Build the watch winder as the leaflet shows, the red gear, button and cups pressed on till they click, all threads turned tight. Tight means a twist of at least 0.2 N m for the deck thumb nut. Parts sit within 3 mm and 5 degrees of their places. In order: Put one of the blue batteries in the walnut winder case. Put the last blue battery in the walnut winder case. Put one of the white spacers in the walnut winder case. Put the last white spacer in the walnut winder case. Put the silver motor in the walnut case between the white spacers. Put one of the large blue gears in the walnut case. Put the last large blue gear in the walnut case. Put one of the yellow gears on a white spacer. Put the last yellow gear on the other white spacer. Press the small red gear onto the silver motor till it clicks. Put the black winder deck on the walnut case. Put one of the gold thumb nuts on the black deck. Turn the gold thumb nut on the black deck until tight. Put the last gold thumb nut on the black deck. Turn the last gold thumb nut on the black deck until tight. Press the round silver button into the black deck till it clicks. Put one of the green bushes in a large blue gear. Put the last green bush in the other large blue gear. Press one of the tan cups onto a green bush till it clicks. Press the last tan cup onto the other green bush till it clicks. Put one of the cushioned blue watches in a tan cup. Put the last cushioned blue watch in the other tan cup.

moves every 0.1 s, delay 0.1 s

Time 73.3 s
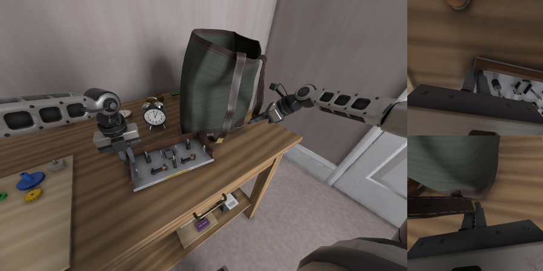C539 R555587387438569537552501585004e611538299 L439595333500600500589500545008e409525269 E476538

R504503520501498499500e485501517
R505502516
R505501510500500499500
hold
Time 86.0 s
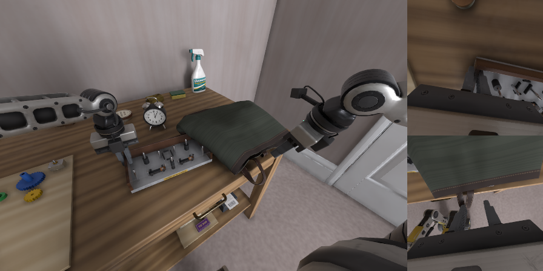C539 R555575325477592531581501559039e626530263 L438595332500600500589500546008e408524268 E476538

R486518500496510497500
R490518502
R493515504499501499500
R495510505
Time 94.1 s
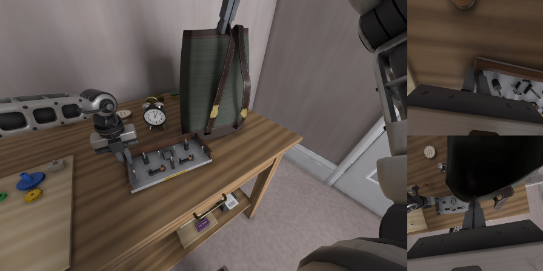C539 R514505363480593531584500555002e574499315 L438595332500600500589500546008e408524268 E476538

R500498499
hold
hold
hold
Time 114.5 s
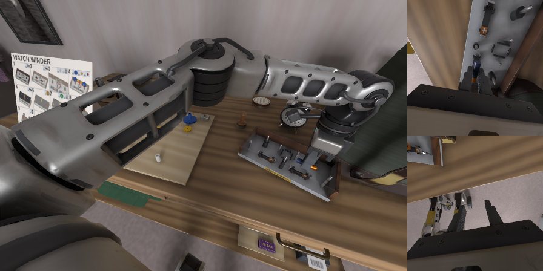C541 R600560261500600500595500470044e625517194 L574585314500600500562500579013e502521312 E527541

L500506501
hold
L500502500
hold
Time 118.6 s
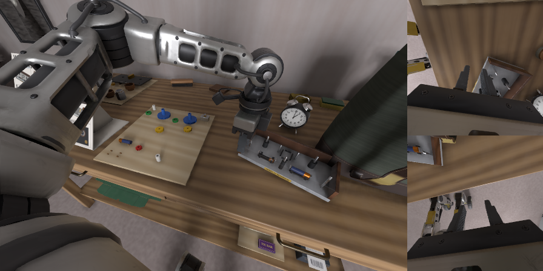C541 R600560261500600500595500470044e625517194 L528577325501600500552499585026e460509327 E527541

L445500513500496501500
L446501513500496501500
L446500514500496500500
L446500514500496500500
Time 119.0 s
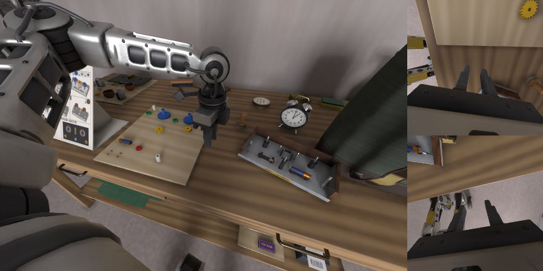C541 R600560261500600500595500470044e625517194 L505577331500600501547499588026e436511325 E527541

L446500513500496501500e453509481
L446500513500496501503e456511478
L446500513500496501500e458515476
L446500514500496501500e460517474
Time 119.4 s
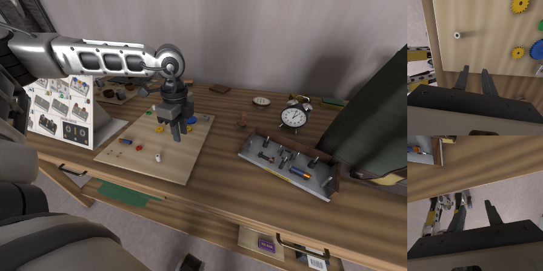C541 R600560261500600500595500470044e625517194 L481577337500600501541499591029e414516317 E527541

L446500514500496500500
L446500514500496500500
L446499514500496501500
L446499513500496501500
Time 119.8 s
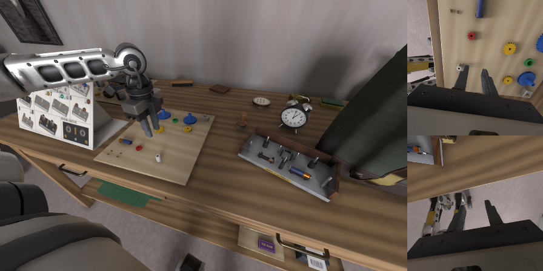C541 R600560261500600500595500470044e625517194 L458577343501600501536499593029e398525305 E527541

L446500514500496501500
L447503513500496501500
L454512511500497501500
L464521509500498500500
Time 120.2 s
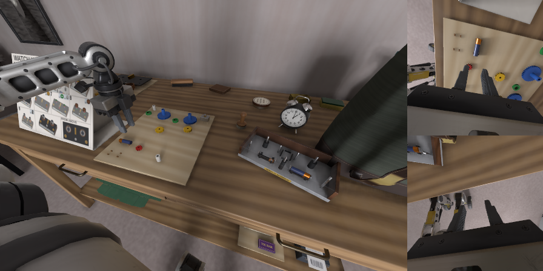C541 R600560261500600500595500470044e625517194 L435578348500600500530500595029e390532294 E527541

L480521506
L493516502500499501500
L500510501
L501506500
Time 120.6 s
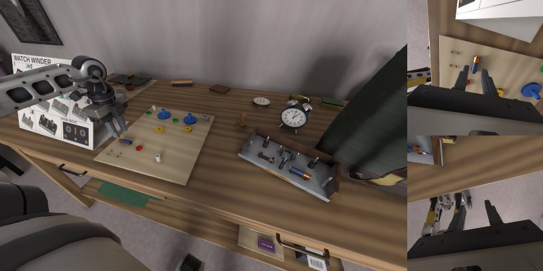C541 R600560261500600500595500470044e625517194 L427586350500600500529500596029e387535290 E527541

L500503500
L500502500
hold
hold
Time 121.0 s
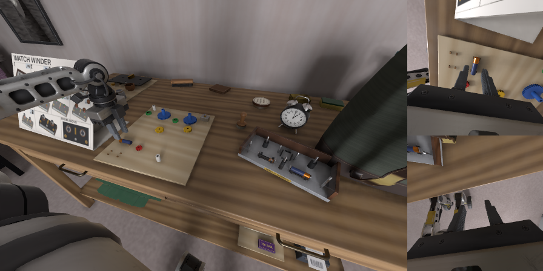C541 R600560261500600500595500470044e625517194 L427587350499600500529500596029e387535290 E527541

hold
L501506500500500499500
L502513500
L501516500
L501514500
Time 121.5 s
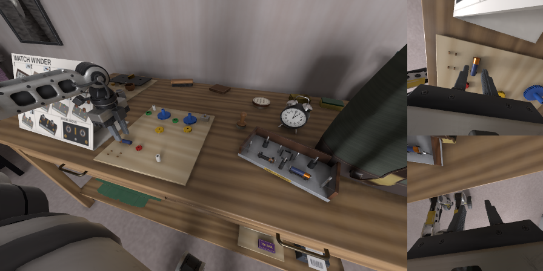C541 R600560261500600500595500470044e625517194 L428590350500600500529500596029e387535290 E527541

L501513500
L500512500
hold
L500502500
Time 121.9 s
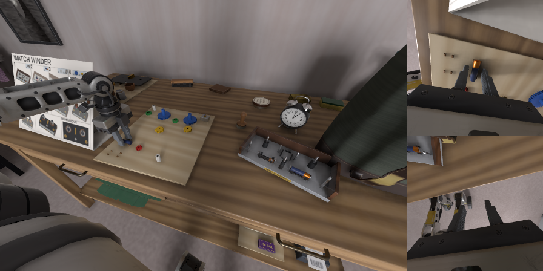C541 R600560261500600500595500470044e625517194 L428596350500600500529500596029e388535290 E527541

hold
L500500500500500500471
hold
hold
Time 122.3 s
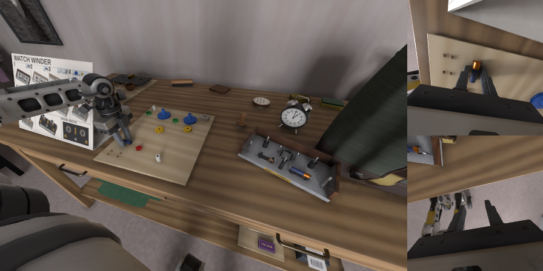C541 R600560261500600500595500470044e625517194 L428596350500600500529500596013e388535290 E527541

hold
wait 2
L500492500
L501482500
L505469499
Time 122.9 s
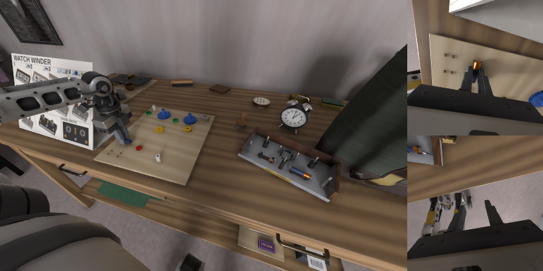C541 R600560261500600500595500470044e625517194 L428594350500600500529500596013e388535290 E527541

L511460498500498500500
L522463496500488500500
L532474495500477500500
L541486493500470500500
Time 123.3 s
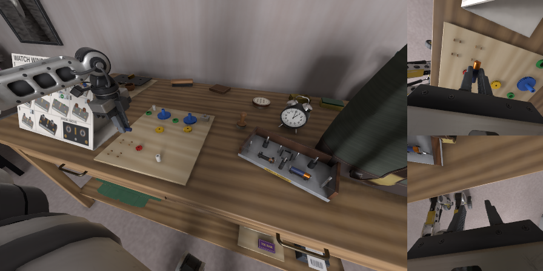C541 R600560261500600500595500470044e625517194 L435579349500600501517499599013e389533292 E527541

L548495492500468500500
L551499492500467499500
L553500492500466499500e523484527
L553500491500466499500e528481528
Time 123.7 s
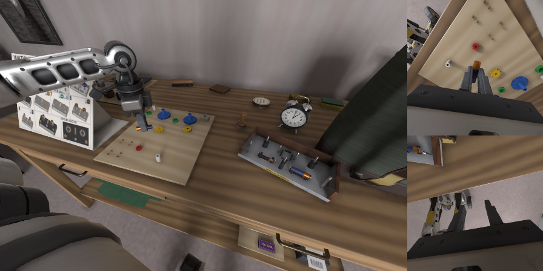C541 R600560261500600500595500470044e625517194 L455577346500600501470499595013e395528302 E527541

L553500491500466499500
L552500492500466499500
L552500492500466499500
L553499492500466499500
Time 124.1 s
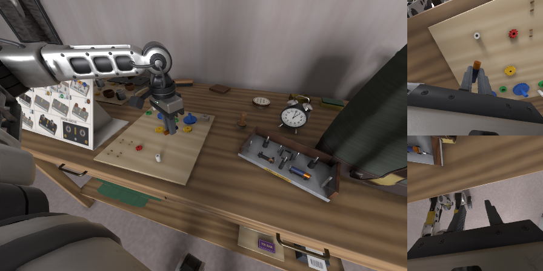C541 R600560261500600500595500470044e625517194 L478577342500600501428499569013e409521314 E527541

L553500491500466500500e546485522
L553500492500466500500e547484518
L553500492500466499500
L552500492500466499500
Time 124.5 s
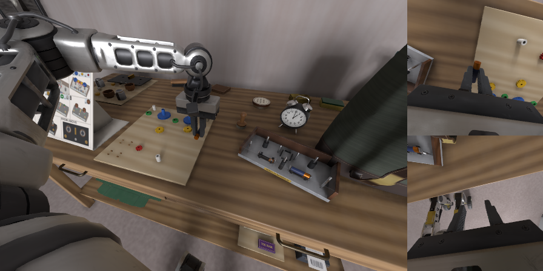C541 R600560261500600500595500470044e625517194 L501577338500600501404500526013e428514324 E527541

L552499491500467499500
L553499491500467499500
L553500492500466499500
L552500492500466500500
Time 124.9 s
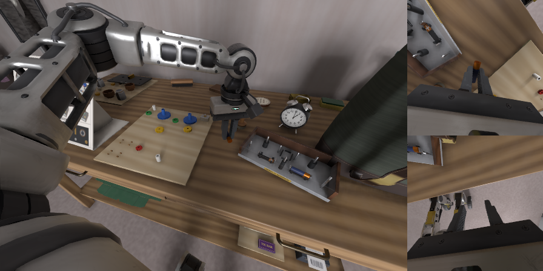C541 R600560261500600500595500470044e625517194 L524576335500600501403500477013e450511328 E527541

L552500492500467500500
L549501492500467499500e549498490
L544504493500468499500
L535514495501477499500
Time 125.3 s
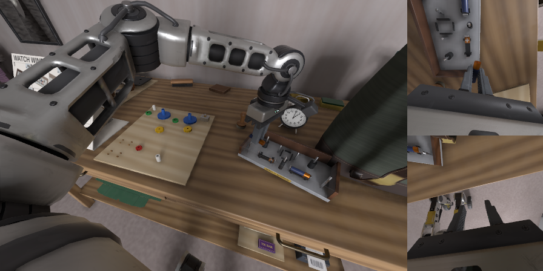C541 R600560261500600500595500470044e625517194 L546577331500600500425500434013e472511325 E527541

L525524496501487500500
L512523498500494500500
L504516500
L500509501
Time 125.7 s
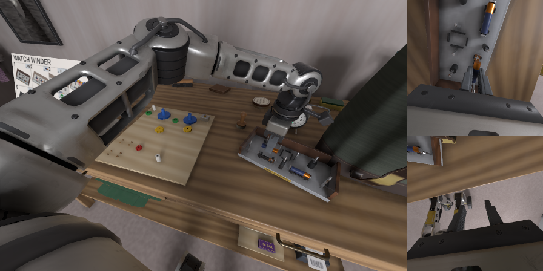C541 R600560261500600500595500470044e625517194 L555585330500600501439500421013e484515322 E527541

L500506500
L499503500
L499502500
hold
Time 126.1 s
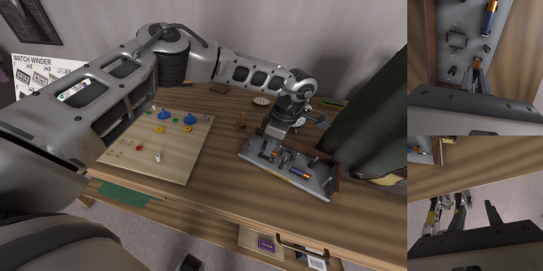C541 R600560261500600500595500470044e625517194 L555588330500600501438501421013e485517322 E527541

L500500500
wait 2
L500503499
L500507498
L500510498
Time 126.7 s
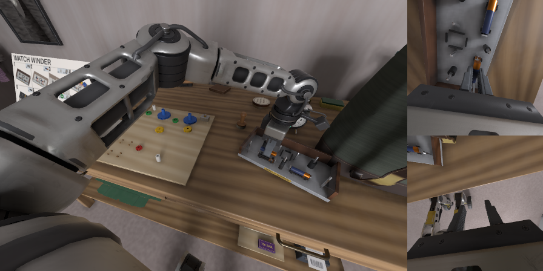C541 R600560261500600500595500470044e625517194 L555589330500600501438500421013e485517322 E527541

L500511499
L500511499
L500511500
L500514500
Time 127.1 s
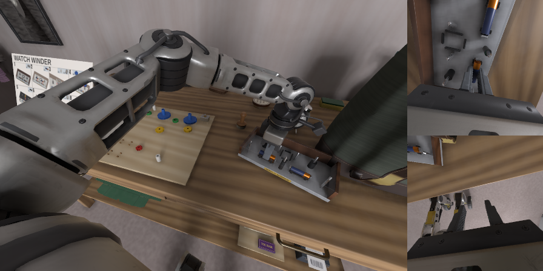C541 R600560261500600500595500470044e625517194 L555592329500600501438501421013e485519323 E527541

L500514500
L500511500
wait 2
L499508500
L499505500
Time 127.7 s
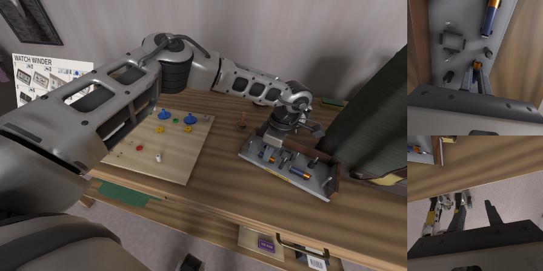C541 R600560261500600500595500470044e625517194 L555594330500600501438501421013e486520323 E527541

L500502500
L500500500500500500510
hold
hold
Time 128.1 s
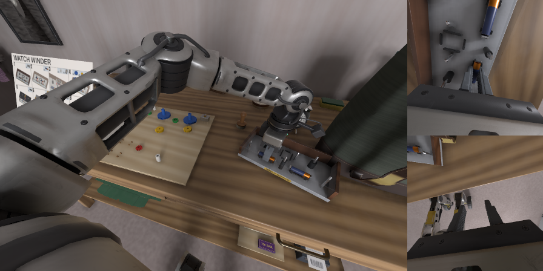C541 R600560261500600500595500470044e625517194 L555594329500600501438501421015e485520323 E527541

hold
L500498500
L500491500
L500482500
L500472500
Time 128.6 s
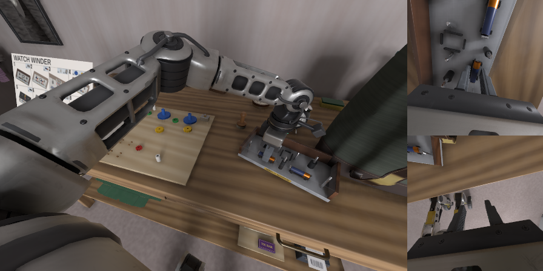C541 R600560261500600500595500470044e625517194 L555592329500600501438501421023e485519323 E527541

L497467502
L483471512501502501500
L467479523502504502500
L458490531502505502500
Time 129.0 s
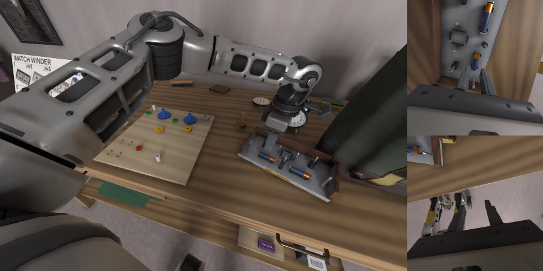C541 R600560261500600500595500470044e625517194 L552580331500600502437501422023e481513323 E527541

L455497533502506502500
L454500533503506503500
L454500533503506503503
L454500533503506503500
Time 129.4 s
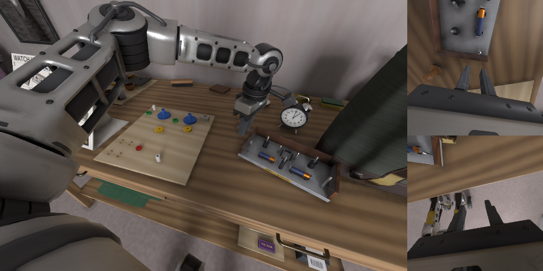C541 R600560261500600500595500470044e625517194 L533577345497600505431502428023e465511327 E527541

L454500533503506502500e466498501
L455500533503506502500
L455500532503506503500
L455500533503506503500
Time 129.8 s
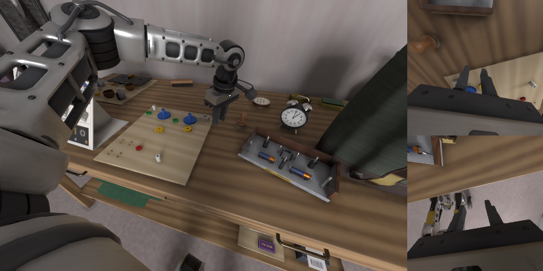C541 R600560261500600500595500470044e625517194 L513577359495599510425503434026e450510327 E527541

L455500533503505502500
L454500533503505502500
L454500533503506503503
L455500533503506503500
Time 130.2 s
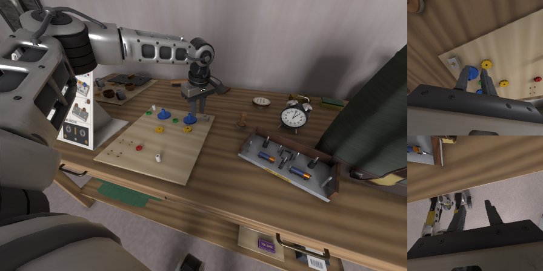C541 R600560261500600500595500470044e625517194 L494577373493599515419503441026e438513326 E527541

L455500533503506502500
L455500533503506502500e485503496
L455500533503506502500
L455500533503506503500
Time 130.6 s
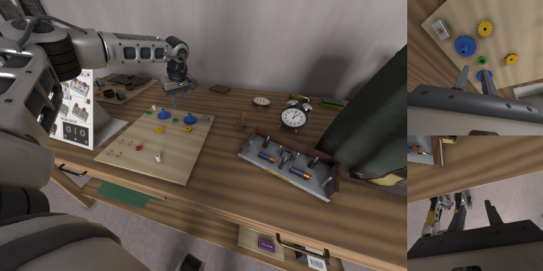C541 R600560261500600500595500470044e625517194 L474577387491598519414502449029e430515325 E527541

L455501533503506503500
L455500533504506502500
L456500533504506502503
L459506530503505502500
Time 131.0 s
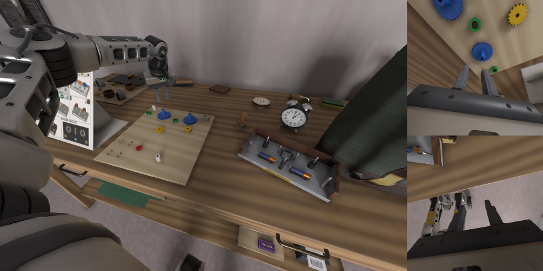C541 R600560261500600500595500470044e625517194 L454577402490596525410501457029e427519324 E527541

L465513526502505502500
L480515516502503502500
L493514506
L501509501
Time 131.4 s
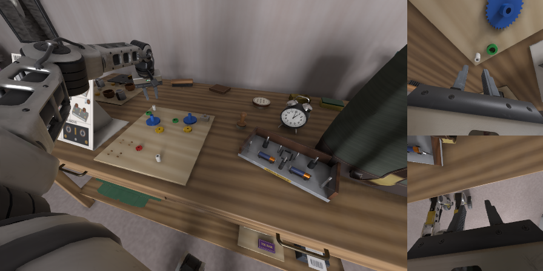C541 R600560261500600500595500470044e625517194 L440582412489595528407500462032e430524326 E527541

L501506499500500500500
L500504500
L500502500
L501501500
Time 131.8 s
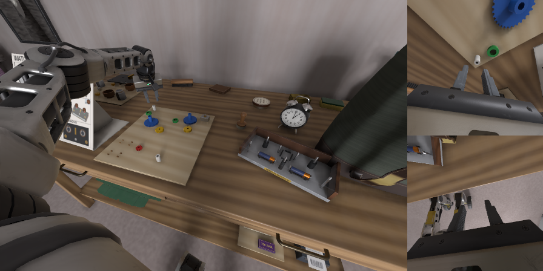C541 R600560261500600500595500470044e625517194 L440585412488595529407500463032e430525326 E527541

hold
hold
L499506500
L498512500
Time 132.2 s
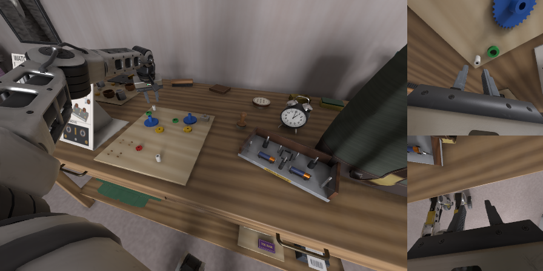C541 R600560261500600500595500470044e625517194 L440585412488595529407500463032e430525326 E527541

L498515500
L500515500
L500514500
L500513500
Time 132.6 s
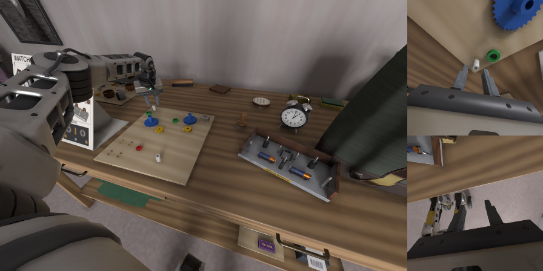C541 R600560261500600500595500470044e625517194 L439591412488595529407500463032e430528327 E527541

L500507500
L501502500
hold
L500500500500500500478
